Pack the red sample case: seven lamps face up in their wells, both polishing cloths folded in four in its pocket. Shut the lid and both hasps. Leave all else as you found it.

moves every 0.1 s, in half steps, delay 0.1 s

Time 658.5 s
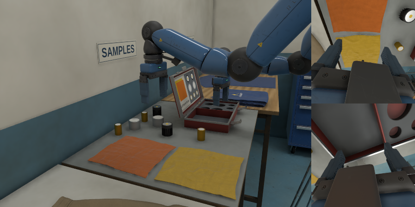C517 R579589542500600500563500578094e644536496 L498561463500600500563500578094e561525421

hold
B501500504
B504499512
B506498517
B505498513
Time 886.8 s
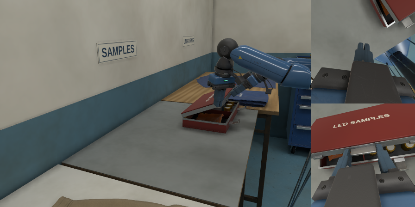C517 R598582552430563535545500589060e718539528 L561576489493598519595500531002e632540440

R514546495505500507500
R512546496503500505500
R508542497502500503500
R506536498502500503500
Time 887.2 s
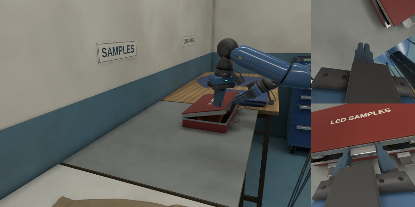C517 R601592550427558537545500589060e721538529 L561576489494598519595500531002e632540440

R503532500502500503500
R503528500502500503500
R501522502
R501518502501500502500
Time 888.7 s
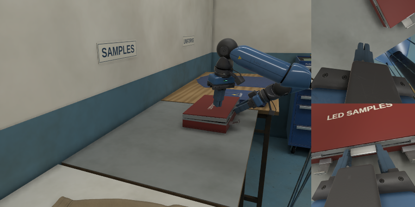C517 R602601550425555538545500589060e720538530 L561576489494598519595500531002e632540440

R498504504
hold
hold
R497500502
hold
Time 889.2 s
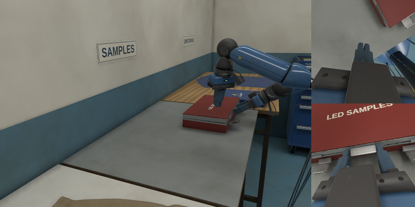C517 R602601550425555537545500589060e719538530 L561576489494598519595500531002e632540440

hold
hold
R500500500
hold
hold
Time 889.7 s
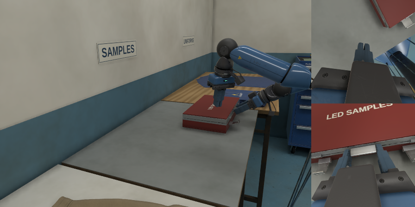C517 R602602550425555538545500589060e719538530 L561576489494598519595500531002e632540440

hold
R500498500500500500512
hold
hold
hold
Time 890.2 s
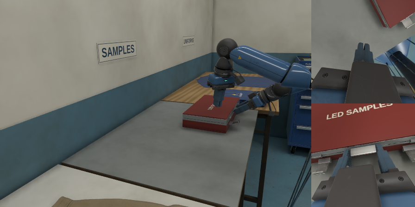C517 R602602550425555538545500589060e719538530 L561576489494598519595500531002e632540440

hold
hold
hold
R506496498
R514492495
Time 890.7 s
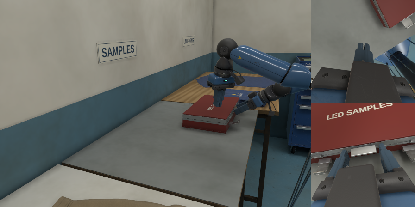C517 R602602550425555538545500589072e720538530 L561576489494598519595500531002e632540440

R524488488499500498500
R533486484
R534486483499500498500
R531486485498500497500
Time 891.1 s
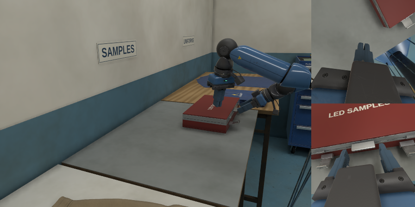C517 R608599547426556537545500589072e726536532 L561576489494598519595500531002e632540440

R519492492
R508498497 L500500500
hold
hold
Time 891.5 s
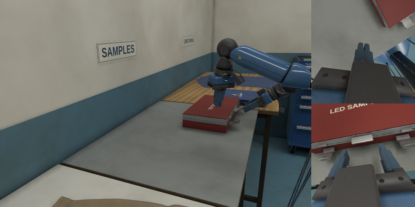C517 R611598545427557537545500589072e728535534 L561576489494598519595500531002e632540440

R504500502500500500497 L504500509
R511500502500500500491 L507502520500500500495
R521500505 L510504535
R527502507499500498486 L515506546
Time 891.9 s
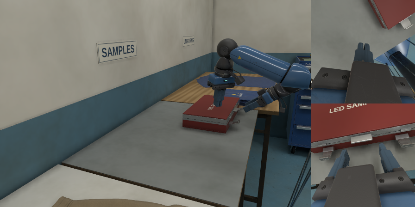C517 R613598545427557537545500589063e730534534 L562576492494598519595500531002e632540442

R530504511 L519506555
R528502512500500497493 L519508558
R529504514500500497500 L519510558499500498500
R525504514499500498493 L519510558
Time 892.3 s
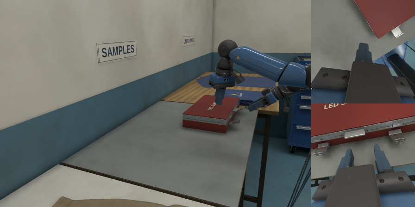C517 R619598548428558537545500589048e736532532 L566578504494598519595500531000e631539446

R523506515 L519510558
R520506518499500498493 L518510556500500500500
R519508521 L518510556
R518508522499502498493 L519512558497500500500
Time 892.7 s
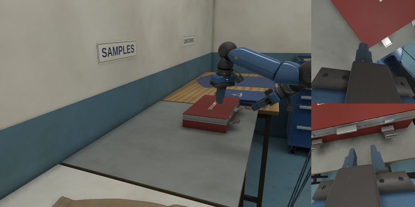C517 R624600551428560536545500589034e739530526 L570581517494598518595500531000e629538451

R516510523499500496500 L519512558
R514512527499500496494 L519510558499500498500
R514514527498500497500 L519512555
R512516528498500497493 L518512556499500498500
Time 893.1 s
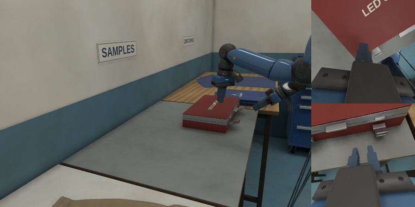C517 R628602557430562536545500589021e738530516 L575583529495599516595500531000e627536459

R510516527 L518512556497500500500
R509516526500500497495 L518512556
R507518527 L521514557497500500500
R504518527 L521516557
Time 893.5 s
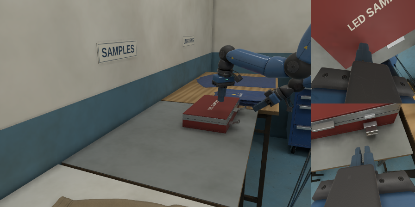C517 R630606563431563535546500589009e732531508 L579586542495599514595500531000e625532468

R501516522499500498500 L518520553499500498500
R497516520499498498491 L518524549496500498500
R493514517 L516526543
R489508515500500500500 L512526534497500500500
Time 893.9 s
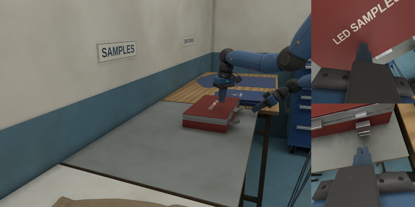C517 R630610568431564535545500589000e725533506 L583591553496599511595500531000e623526477

R491506511 L508522521
R495504506 L504514512
L503506505
hold
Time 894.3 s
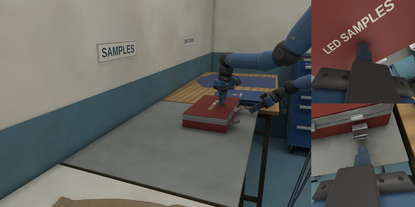C517 R628611570431564535545500589000e723534507 L585596558496599510595500532000e622524481

hold
hold
L500502500
L498510501
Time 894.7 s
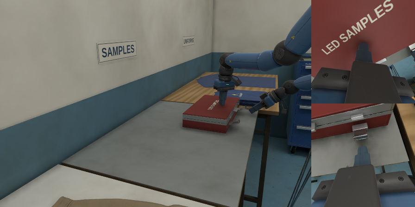C517 R628611570432564535545500589000e723534507 L585596558496599510595500532000e622524481

L498518501
R500500500 L498518501
L498518501
hold
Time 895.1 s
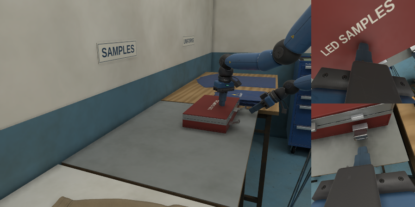C517 R629611569431564535545500589000e723534507 L585597558496599511595500532000e622522482

hold
hold
hold
hold
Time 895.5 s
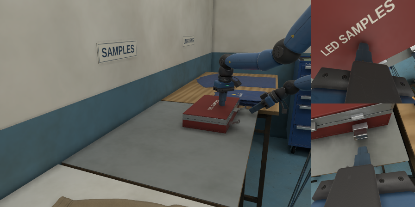C517 R629611569431564535545500589000e723534507 L585597558496599510595500532000e622522483

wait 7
R495502503
R492502506
R489502508
R489502508
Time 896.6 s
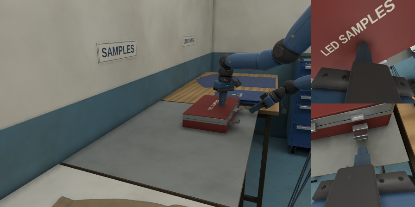C517 R628611570431564535545500589000e723535507 L585597558496599510595500532000e622522483

R489502508499500498500
R489502508
R487500509
R487498506
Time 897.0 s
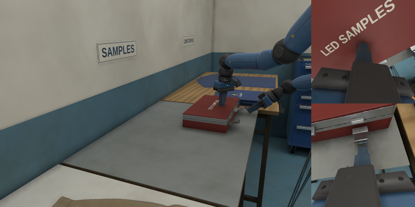C517 R626611571432564535545500589000e721535509 L585597558496599510595500532000e622522483

R491494504
R493492505
R493490505
R493492505
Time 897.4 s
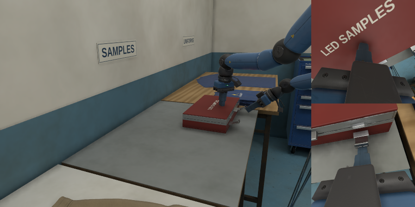C517 R624609572432564535545500589000e721536509 L585597558496599510595500532000e622522483

R493492505
R492492506
R490492507
R490494507
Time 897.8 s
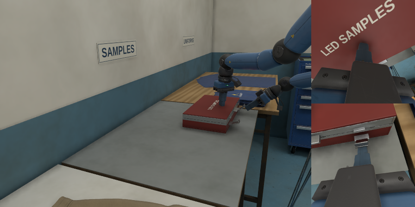C517 R623607573432564535545500589000e721536510 L585597558496599510595500532000e622522483

R490494507
R487494506
R487496506
R487498506
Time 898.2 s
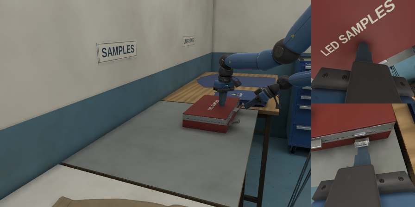C517 R621605573432564535545500589000e720536510 L585597558496599510595500532000e622522483

R487498506
R489498508
R489500508
R487502506
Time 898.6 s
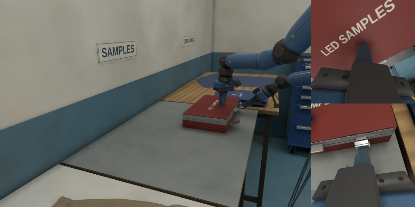C517 R619605575432564535545500589000e719537512 L585597558496599510595500532000e622522483

R491502504
hold
hold
hold
R496502505
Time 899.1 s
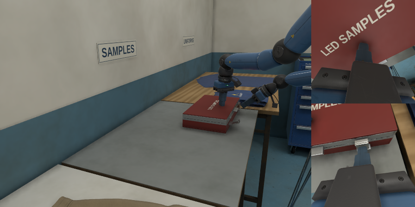C517 R618605575432564535545500589000e718537512 L585597558496599510595500532000e622522483

hold
R496504505
hold
hold
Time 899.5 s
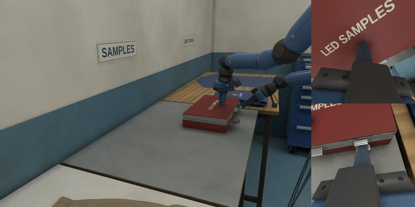C517 R618605575432564535545500589000e718537512 L585597558496599510595500532000e622522483

R505502497
R515504487
R526506474
R532508465
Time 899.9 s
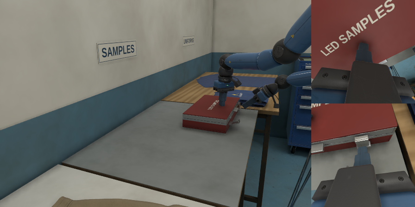C517 R622605572432564535545500589000e722536510 L585597558496599510595500532000e622522483

R520510456
R503510449
R492508447
R486508449
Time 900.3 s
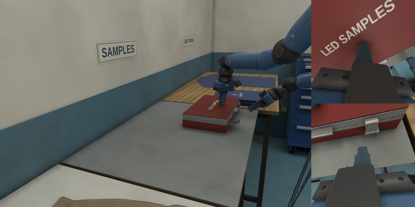C517 R624607561432564535545499589000e730533516 L585597558496599510595500532000e622522483

R483508448
R478506445498500501500
R477506443
R475506441
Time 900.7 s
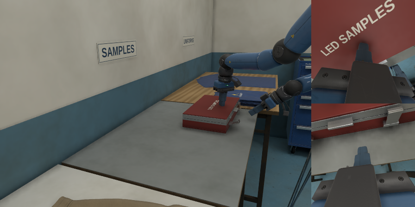C517 R620608548432564535545500589000e731534530 L585597558496599510595500532000e622522483

R474506440
R473506438
R472506439
R468506442
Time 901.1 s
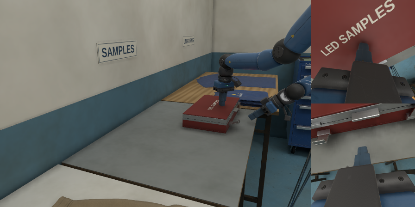C517 R614609535431564535545500589000e722537539 L585597558496599510595500532000e622522483

R465506444
R461508449
R461508452
R464508457
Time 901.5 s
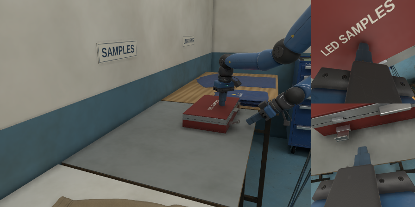C517 R606610523431564535545500589000e710540538 L585597558496599510595500532000e622522483

R468508466
R477506477
R486504488
R494502495
